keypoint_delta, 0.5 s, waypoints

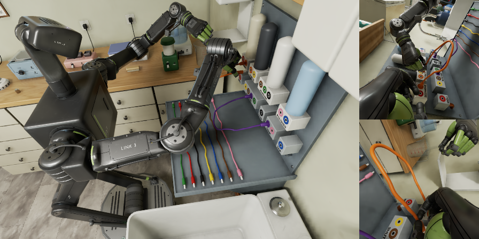R 185 452 677, 59 80 7, -12 0 99, 0, tips 18 35 107, 19 51 109, 7 46 63, -11 43 55, -22 42 51. L 97 414 855, 66 74 -16, -16 34 93, 6, tips 17 -32 106, 18 -63 108, 6 -43 74, -10 -40 66, -21 -39 60. Base. Camera 676, -7 72 69, 100 9 0

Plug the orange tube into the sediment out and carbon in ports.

R514497505500500496498500505t501511495i502490493m500500500r500500500l500500500 L500500500499502505501498496t500500500i499500501m500500500r500500499l500500500 B500500500
